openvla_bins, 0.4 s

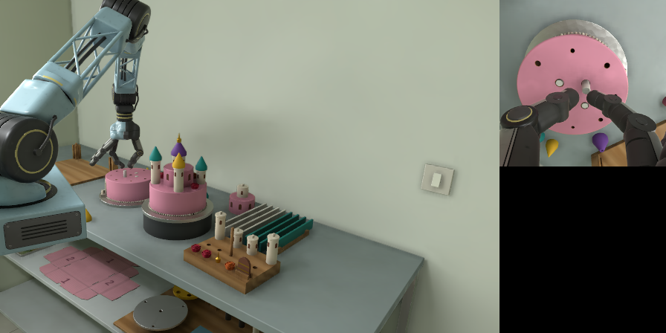R -498 -13 1650, -6 95 30, -96 2 -26, 9, tips 0 -17 176, 30 124 157, 0 15 178, -30 125 157. Base. Camera 658, 6 -95 -29

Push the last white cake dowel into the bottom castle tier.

128 128 128 128 128 128 0 128 130 128 128 129 128 128 125 129 128 127 128 128 128 128
